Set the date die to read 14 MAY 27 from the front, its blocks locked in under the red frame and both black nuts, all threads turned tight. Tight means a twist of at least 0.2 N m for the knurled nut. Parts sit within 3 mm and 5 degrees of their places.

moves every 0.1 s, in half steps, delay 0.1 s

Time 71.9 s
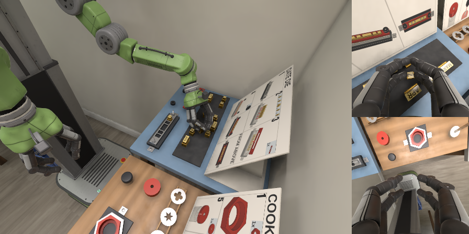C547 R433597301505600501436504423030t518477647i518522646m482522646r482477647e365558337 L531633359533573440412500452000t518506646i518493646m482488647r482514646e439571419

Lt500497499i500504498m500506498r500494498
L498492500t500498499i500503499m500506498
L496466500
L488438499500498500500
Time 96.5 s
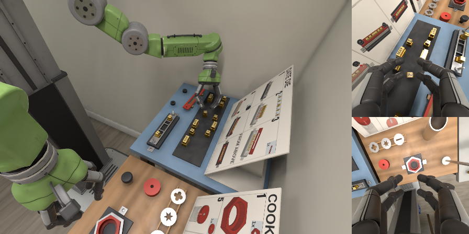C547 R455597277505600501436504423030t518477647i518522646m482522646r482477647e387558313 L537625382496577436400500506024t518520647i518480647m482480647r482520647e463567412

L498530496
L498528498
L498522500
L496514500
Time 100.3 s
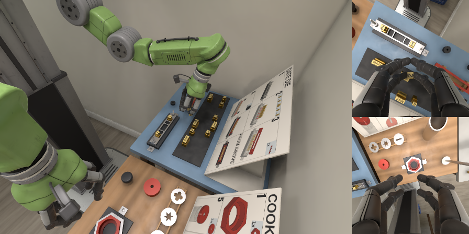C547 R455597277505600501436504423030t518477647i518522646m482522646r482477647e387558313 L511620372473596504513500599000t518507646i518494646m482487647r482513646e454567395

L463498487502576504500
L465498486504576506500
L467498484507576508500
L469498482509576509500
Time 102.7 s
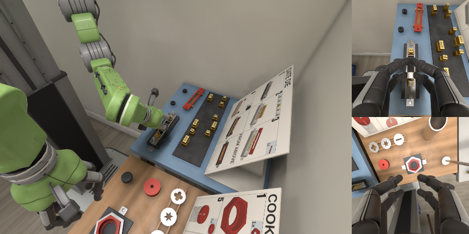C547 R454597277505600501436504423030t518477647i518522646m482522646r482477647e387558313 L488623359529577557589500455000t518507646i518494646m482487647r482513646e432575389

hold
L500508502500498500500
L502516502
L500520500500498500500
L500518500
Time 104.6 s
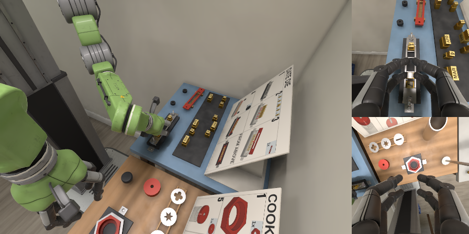C547 R454597277505600501436504423030t518477647i518522646m482522646r482477647e387558313 L489631358528577558590500456012t518515646i518487646m482485646r482516646e432576389

L500490502r500503500
L504466502r500501500
L512444503500502498500
L547444511504506498500
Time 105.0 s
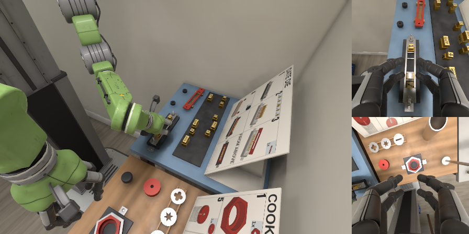C547 R454597277505600501436504423030t518477647i518522646m482522646r482477647e387558313 L490626358528577557590500456024t518520646i518480646m482480646r482520646e432575389

L583458516506512498500
L608476518506514498500
L616490520508516495500
L620496520508518493500
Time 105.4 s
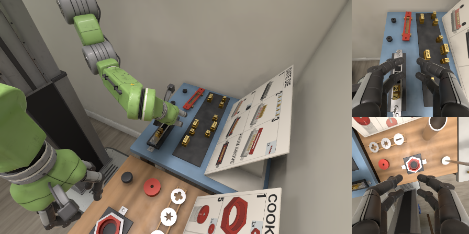C547 R454597277506600501436504423030t518477647i518522646m482522646r482477647e387558313 L508619362534574558586500449024t518520646i518480646m482480646r482520646e440574385

L618498520506518494500
L612498520506516494500
L604500519504516494500
L583508514504514494500
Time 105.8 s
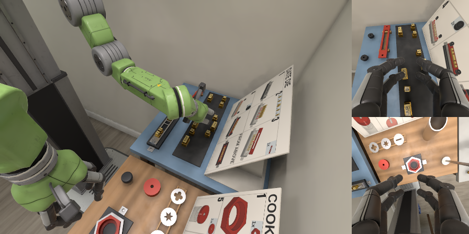C547 R455597277505600501436504423030t518477647i518522646m482522646r482477647e387558313 L534619365542570557580501440024t518520646i518480646m482480646r482520647e451571381

L559516510502512496500
L532524506
L512526503500504498500
L500518502
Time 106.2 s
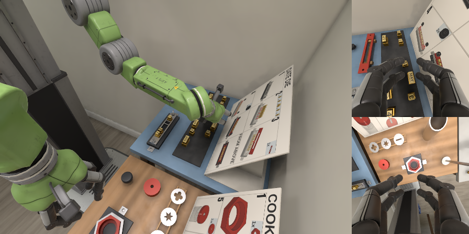C547 R455597277505600501436504423030t518477647i518522646m482522646r482477647e387558313 L545623367547569556576501435024t518520646i518480646m482480646r482520646e456569380

L498506500500502498500
hold
hold
L498512500500502500500
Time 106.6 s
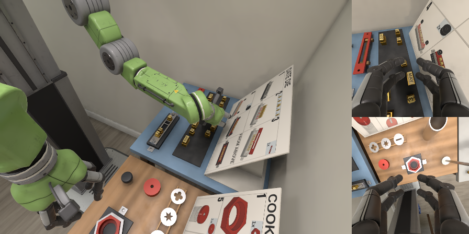C547 R454597277505600501436504423030t518477647i518522646m482522646r482477647e387558313 L545624367548568555576500435024t518520646i518480646m482480646r482520646e456569380

L498524500
L500530500
L500528500
L496522502
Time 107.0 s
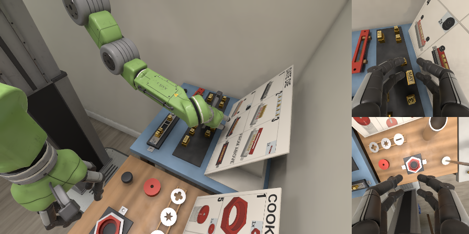C547 R455597277505600501436504423030t518477647i518522646m482522646r482477647e387558313 L546630367548568555575501434024t518520646i518480646m482480646r482520646e457569379

L498514502
L498508502
hold
hold
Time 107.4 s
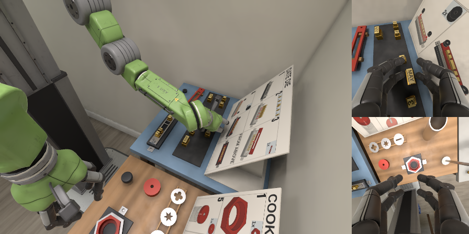C547 R454597277505600501436504423030t518477647i518522646m482522646r482477647e387558313 L546633367548568555575500434024t518520646i518480646m482480646r482520647e457568379

Lt500498500i500502500m500502500r500497500
Lt500496500i500504500m500505500r500495500
Lt500496500i500504500
Lt500496500i500504500m500505500r500495500
Lt500496500i500504500m500505500r500495500
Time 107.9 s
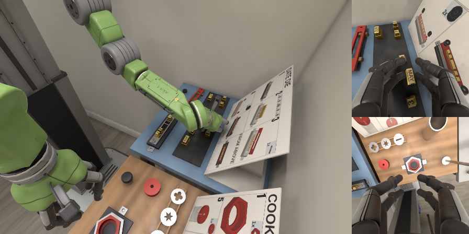C547 R455597277505600501436504423030t518477647i518522646m482522646r482477647e387558313 L546633367548568555575500434017t518516646i518483646m482484646r482516647e457569379

Lt500496500i500504500m500505500r500495500
L498500502t500496500i500504500m500500499r500500499
Lt500496500i500505500m500500499r500501499
Lt500496500i500505500
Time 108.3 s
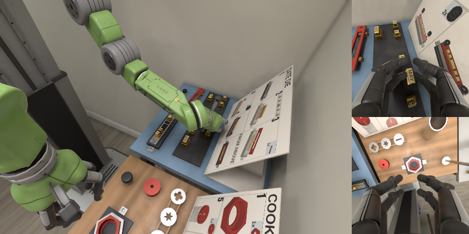C547 R454597277505600501436504423030t518477647i518522646m482522646r482477647e387558313 L545633367548568555575500434007t518511646i518488646m482486647r482515647e457569379

Lt500496500i500505500
Lt500496500i500505500m500499500
L498498500t500499500i500501500m500501500r500499500
Lt500497498i500505497m500506498r500494498
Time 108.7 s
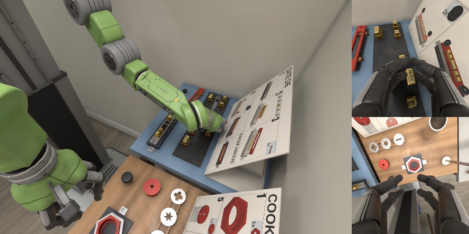C547 R455597277505600501436504423030t518477647i518522646m482522646r482477647e387558313 L546633367548568555575500434000t518507647i518493647m482485646r482515646e457569379

Lt500493496i500512494m500513495r500487495
Lt500488493i500518490m500519491r500481491
Lt500495497i500508496m500509496r500491496
Lt500500499i500501499m500503499r500497499
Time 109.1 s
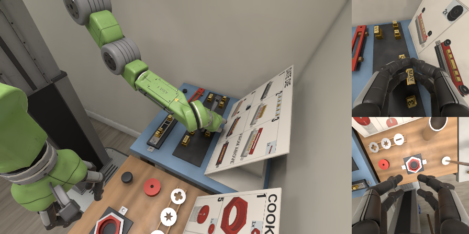C547 R455597277505600501436504423030t518477647i518522646m482522646r482477647e387558313 L546633367548568555575500434000t518506645i518494645m482488646r482513645e457569379

Lt500501500
L498494502m500503499
L496468502t500499500
L490442501
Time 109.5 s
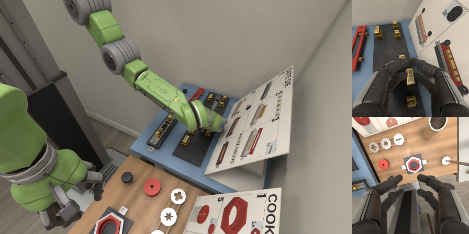C547 R455597277505600501436504423030t518477647i518522646m482522646r482477647e387558313 L545630367548568555575501434000t518507646i518494645m482487646r482514646e456569379

L460432499t500496499i500505498m500507498r500493498
L426440497t500495499i500506498
L400464497500498500500t500498499i500503499m500503499r500497499
L387486496500496500500r500497499
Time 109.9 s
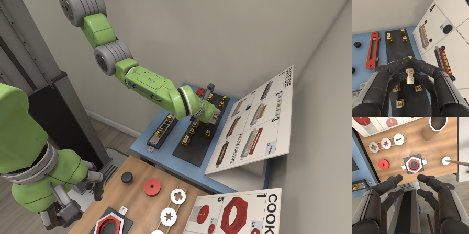C547 R454597277505600501436504423030t518477647i518522646m482522646r482477647e387558313 L532619366549569554575500434000t518506646i518494646m482487646r482514646e445574385

L383498496t500499499i500502499
L385500496
L389502496502496500500i500503499
L397502495
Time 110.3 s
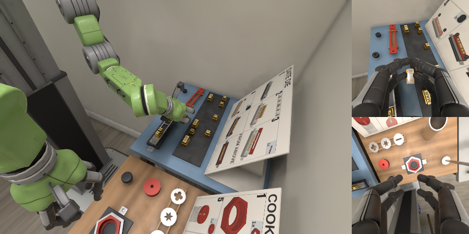C547 R454597277505600501436504423030t518477647i518522646m482522646r482477647e387558313 L507618365548568555575499434000t518507646i518493646m482487646r482514646e431577393

L418504498500496502500
L440510500
L464518501e492506507
L480522499e498508500
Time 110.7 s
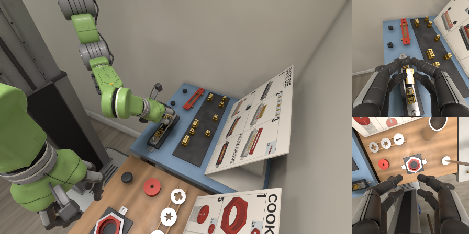C547 R454597277505600501436504423030t518477647i518522646m482522646r482477647e387558313 L493620365548568555576499435000t518507646i518494646m482487646r482514646e427578397

L490514501
hold
hold
hold
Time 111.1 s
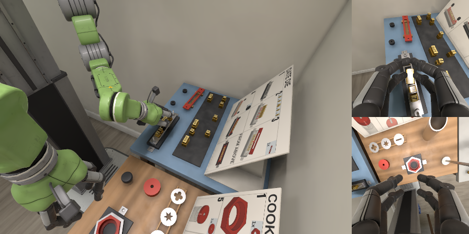C547 R455597277505600501436504423030t518477647i518522646m482522646r482477647e387558313 L492622365547568556577500436000t518507646i518494646m482487646r482514646e427579398

hold
hold
hold
hold
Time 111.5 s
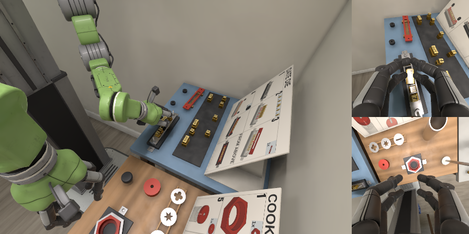C547 R454597277505600501436504423030t518477647i518522646m482522646r482477647e387558313 L492622365547568556577500436000t518507646i518494646m482487646r482514646e427579398

hold
L498500500500492500500
L498500502500484500500
L500498502500480500500
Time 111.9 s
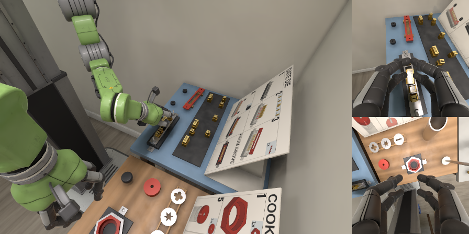C547 R454597277505600501436504423030t518477647i518522646m482522646r482477647e387558313 L492623365544568559580500440000t518507646i518494646m482487646r482514646e428578396

L500500500500482500500
L500508500500490500500
L498514502
L498516504
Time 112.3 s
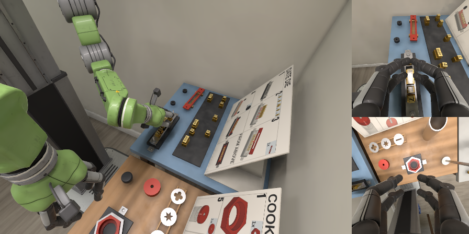C547 R455597277505600501436504423030t518477647i518522646m482522646r482477647e387558313 L492625365538568562585500447000t518507646i518494646m482487646r482514646e430578393

L498516502
L498514500
L498512500
L498512500
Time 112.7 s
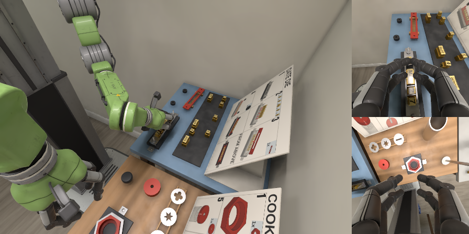C547 R454597277505600501436504423030t518477647i518522646m482522646r482477647e387558313 L492628365539568562585500447000t518507646i518494646m482487646r482514646e430578392

L498512502
L498512502
L498512504
hold
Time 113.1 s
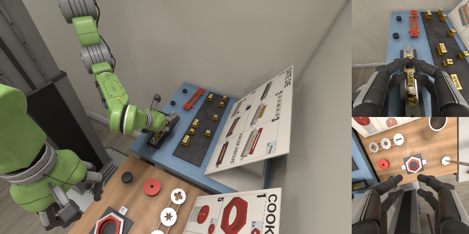C547 R454597277506600501436504423030t518477647i518522646m482522646r482477647e387558313 L492630365539568562585500447000t518507646i518494646m482487645r482514646e430578392

hold
hold
hold
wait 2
L500496504
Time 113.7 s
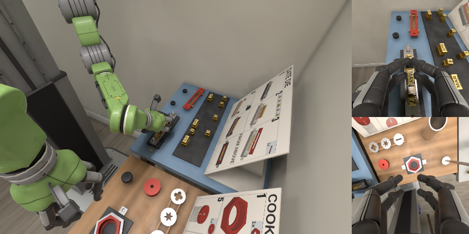C547 R454597277505600501436504423030t518477647i518522646m482522646r482477647e387558313 L492630365539568562585500447000t518507646i518494646m482487645r482514646e430578392

L500486504
L500478502
L498472500
L496472502
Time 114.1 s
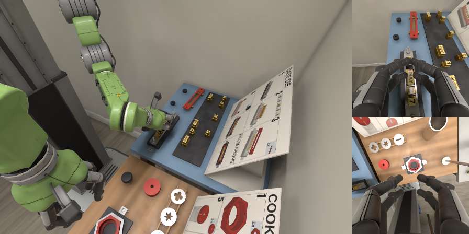C547 R455597277505600501436504423030t518477647i518522646m482522646r482477647e387558313 L493626365539568562585500447000t518507646i518494646m482488646r482512645e430578393

L496476502
L498484502
Lt500500501i500500501m500499501r500501501
Lt500497501i500502501m500502502r500498502
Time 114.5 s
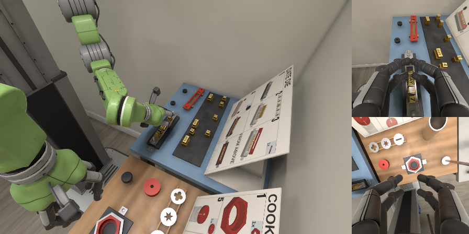C547 R454597277505600501436504423030t518477647i518522646m482522646r482477647e387558313 L492623365539568562585500447000t518507646i518493646m482489645r482511645e430577393

Lm500502501r500498501
Lm500504501r500496501
L500500502504498498500m500505500r500495500
L502502504506498496500m500505500r500495500
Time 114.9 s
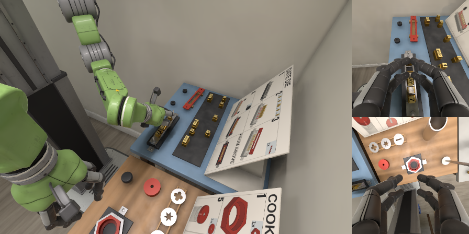C547 R454597277505600501436504423030t518477647i518522646m482522646r482477647e387558313 L492623365539567563585500448000t518506647i518493648m482492647r482508647e430577392

L502502504506498496500t500494498i500508497m500505498r500495498
L500504502
L500502502500500500500t500495498i500507497
Lt500496498
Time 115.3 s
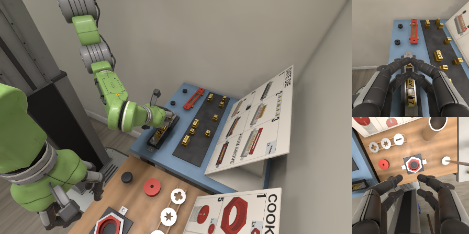C547 R454597277505600501436504423030t518477647i518522646m482522646r482477647e387558313 L493624365539565565586500448000t518505647i518493647m482494647r482507647e430577391

hold
hold
Lm500504498r500496498
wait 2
L496500498500498500500t500498498i500505497m500503498r500497498
L496502496500494500500t500504499i500498499m500497500r500503500
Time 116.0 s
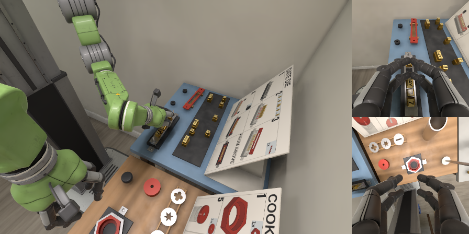C547 R454597277505600501436504423030t518477647i518522646m482522646r482477647e387558313 L493624365539565565586500449000t518506647i518494647m482494646r482507646e430577391

L494502496498494500500t500512499i500489499m500489500r500511500
L494502498498494500500t500514500i500485500m500487500r500513500
L494502498500494500500
L496502498500494500500i500494500
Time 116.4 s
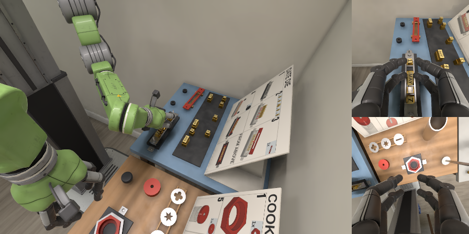C547 R454597277505600501436504423030t518477647i518522646m482522646r482477647e387558313 L492624364536565567588500453023t518520647i518481646m482482646r482518646e432576389

L496504498i500498500
L498508500
L498510502t500499500i500501500
L500512502
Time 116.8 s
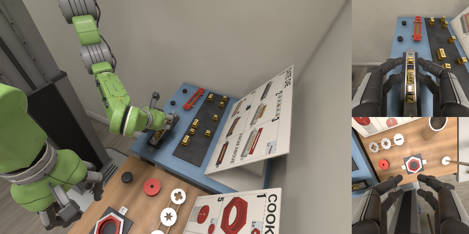C547 R454597277505600501436504423030t518477647i518522646m482522646r482477647e387558313 L492626364535565567589500454025t518521647i518479646m482480646r482520646e432576389

L498514502
L498514502
L498512502
L498510502
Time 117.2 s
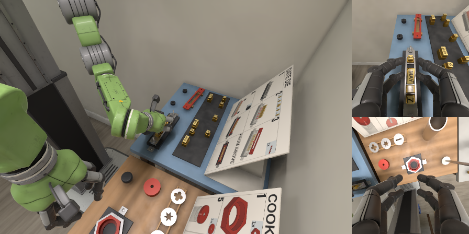C547 R454597277505600501436504423030t518477647i518522646m482522646r482477647e387558313 L492629364535565567589500454024t518520647i518480646m482480646r482520646e432577388

hold
hold
hold
Lt500495500i500504500m500504500r500496500
hold
